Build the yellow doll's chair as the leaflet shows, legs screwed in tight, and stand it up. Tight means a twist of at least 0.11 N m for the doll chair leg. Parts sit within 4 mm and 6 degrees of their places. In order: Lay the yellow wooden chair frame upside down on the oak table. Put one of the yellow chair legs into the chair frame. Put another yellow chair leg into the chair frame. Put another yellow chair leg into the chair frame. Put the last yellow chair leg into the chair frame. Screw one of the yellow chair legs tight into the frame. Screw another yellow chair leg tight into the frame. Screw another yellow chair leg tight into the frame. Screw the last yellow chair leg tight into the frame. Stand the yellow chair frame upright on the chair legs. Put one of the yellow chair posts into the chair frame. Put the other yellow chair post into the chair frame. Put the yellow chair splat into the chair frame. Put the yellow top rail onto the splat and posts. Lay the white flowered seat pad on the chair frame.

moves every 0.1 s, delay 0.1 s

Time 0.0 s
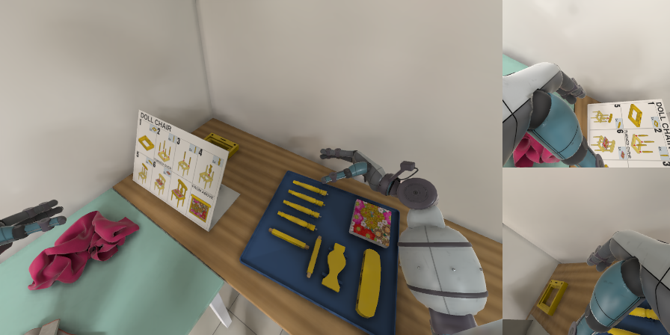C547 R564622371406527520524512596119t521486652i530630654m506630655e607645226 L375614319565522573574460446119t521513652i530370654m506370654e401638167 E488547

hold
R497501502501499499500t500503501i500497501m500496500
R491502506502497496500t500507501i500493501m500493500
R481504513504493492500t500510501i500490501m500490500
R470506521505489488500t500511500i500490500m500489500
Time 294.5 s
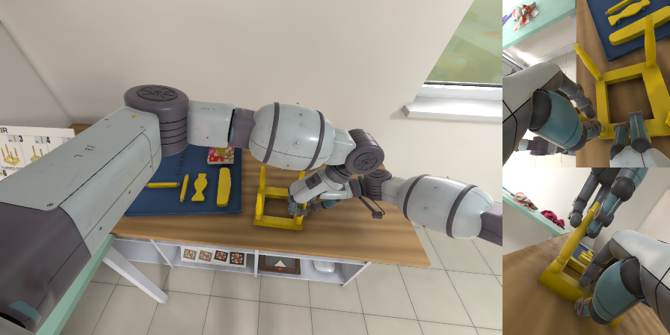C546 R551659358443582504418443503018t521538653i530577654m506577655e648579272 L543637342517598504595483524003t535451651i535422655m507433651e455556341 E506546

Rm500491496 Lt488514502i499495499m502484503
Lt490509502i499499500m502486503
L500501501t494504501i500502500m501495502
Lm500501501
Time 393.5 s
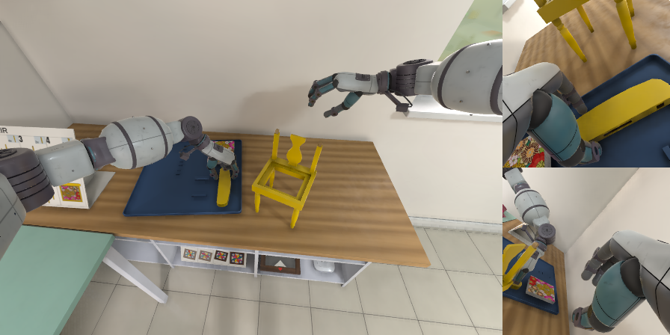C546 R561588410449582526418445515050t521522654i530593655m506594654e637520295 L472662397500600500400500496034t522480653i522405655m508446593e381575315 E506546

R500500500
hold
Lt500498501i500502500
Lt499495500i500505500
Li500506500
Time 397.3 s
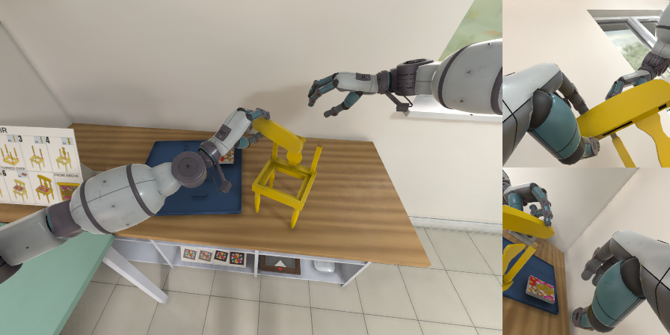C546 R561587410449582526418445515050t521522654i530593655m506594654e638520295 L510588383562533571477594476024t522473653i524413655m508445578e367600285 E506546

L537488496518484487500
L533493497516486488500t506467490i503533489
L523503498511490491500
L513512498506494495500
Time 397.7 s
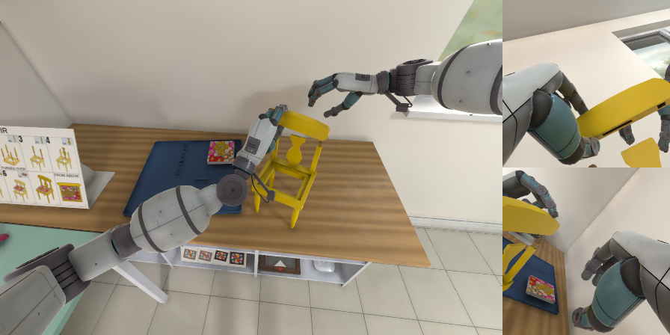C546 R561588410449582526418445515050t521522654i530593655m506594654e637520295 L523583383549505587497600496024t523473653i522413654m508445578e391622285 E506546

L505514499
L501511499501499499500
hold
L500503500
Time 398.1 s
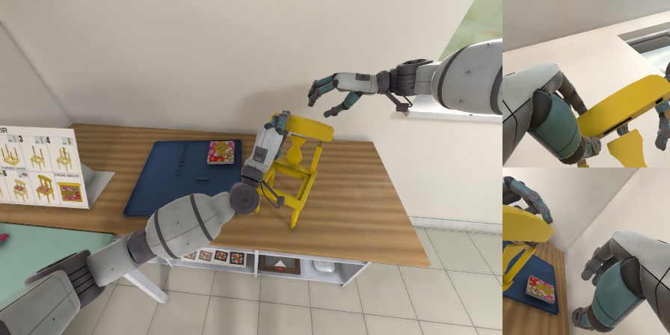C546 R561587410449582526418445515050t521522654i530593655m506594654e637520295 L525588382546500589500600500024t524473653i522413654m508445578e398627284 E506546

hold
hold
L500502501500499502500
L500504501501499504500
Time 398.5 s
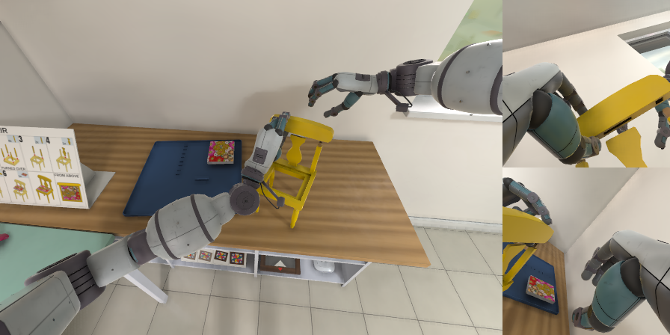C546 R561588410449582526418444515050t521522654i530593655m506594654e637520295 L525588382546500589500600500024t524473653i522413654m508445578e398628284 E506546

L500505500501499503500t502467490
L500503500
L501502500
hold
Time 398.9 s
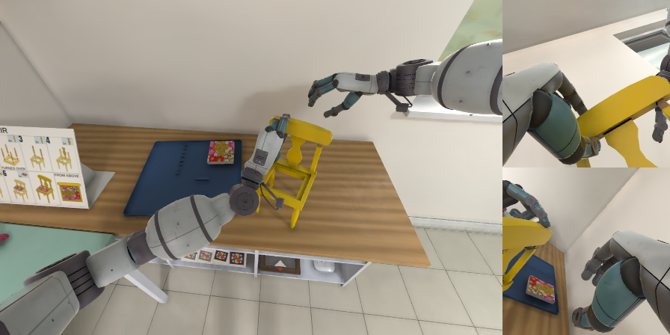C546 R561588410449582526418445515050t521522654i530593655m506594654e637520295 L525590383545501589496600501024t523473653i522413654m508445578e398628284 E506546

L500502500e498497503
L499502500e498497503
L499503500e499499501
L500504500e500501499
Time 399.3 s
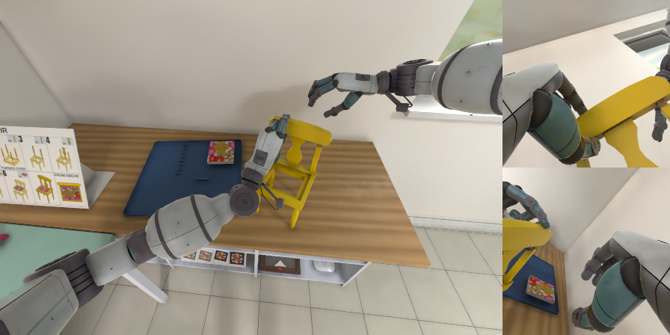C546 R561587410449582526418445515050t521522654i530593655m506594654e637520295 L525590383545501589496600501024t523473653i522413654m508445578e397627285 E506546

L501503500
hold
hold
hold
L499503500500500499500
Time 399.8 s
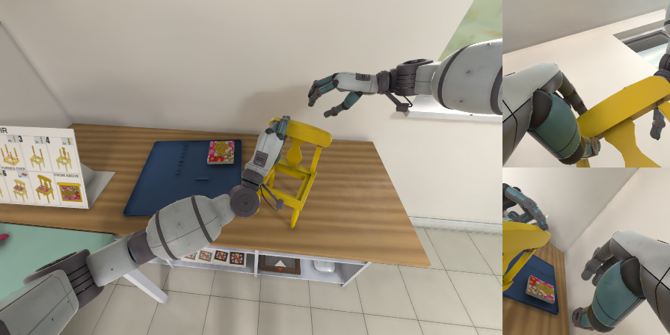C546 R561587410449582526418444515050t521522654i530593655m506594654e637520295 L525591383545501589496600501024t523473653i522413654m508445578e397627284 E506546

L499505500
L499505500500500499500
L500503500
L500502500
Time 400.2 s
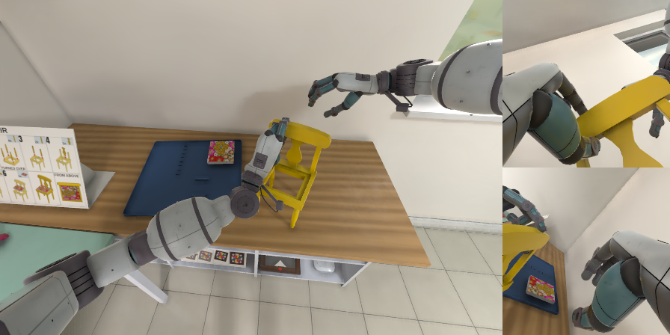C546 R561587410449582526418445515050t521522654i530593655m506594654e637520295 L525593383545500589497600501024t523473653i522413654m508445578e397627284 E506546

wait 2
L500501500t501483496i503517496
Lt500501500i500501500
Li500499500
Lt500501500
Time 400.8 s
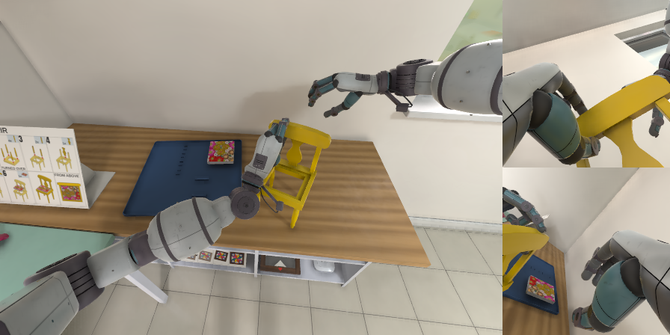C546 R561587410449582526418444515050t521522654i530593655m506594654e637520295 L525593383545500589498600501025t523473653i522412655m508445578e398628284 E506546

Lt500501500
Lt500501500i500501500
Lt500505500i499497500m500500501
Lt499506500i499493500m500501507
Li499492499
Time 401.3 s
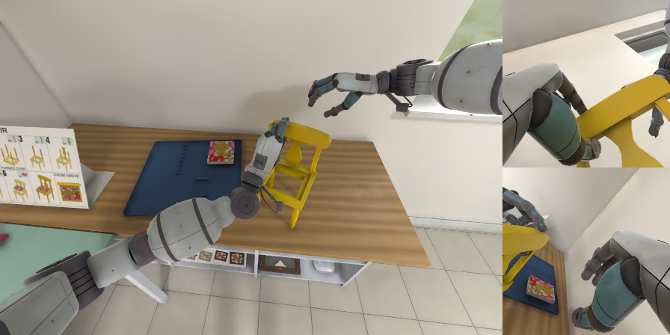C546 R561587410449582526418444515050t521522654i530593655m506594654e637520295 L525593382545500589498600501030t523477653i522408655m508445579e398628284 E506546

Lt499502500i500496499m500500507
Li501500500m500500507
Li500501500m500500507
hold
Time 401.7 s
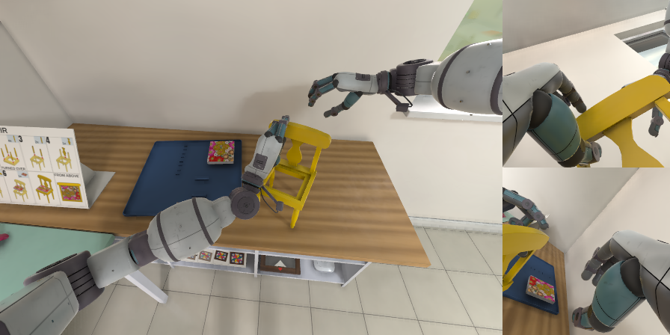C546 R561587410449582526418444515050t521522654i530593655m506594654e637520295 L525593383545500589498600501036t522481653i522403654m508446589e398628284 E506546

hold
L498500496
L495501490
L491501483500501501500
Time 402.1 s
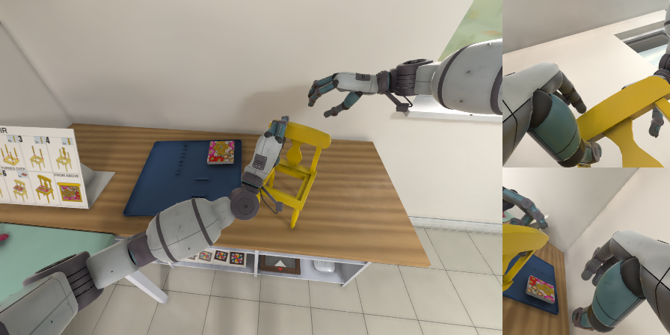C546 R561587410449582526418444515050t521522654i530593655m506594654e637520295 L524593381545500589498600501036t522481653i521403654m508446592e397628283 E506546

L488500478
L490499480
L493499487
L497500494
